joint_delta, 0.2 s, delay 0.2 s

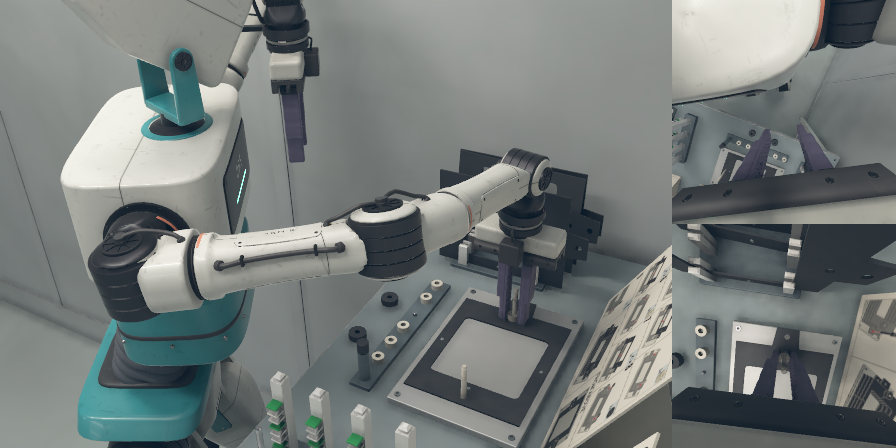R joints 96 2 -106 54 -75 81 -9, 562 -11 17, 0 1 -100, 86 -51 0, 20. L joints 145 38 -91 124 -36 93 -93, 225 120 269, 0 0 -100, 0 100 0, 48. Torso joints 353. Base. Camera 348 -1000 828, -5 84 -53, 100 2 -6

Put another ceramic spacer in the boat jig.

R506501503502503506500512 B500500500
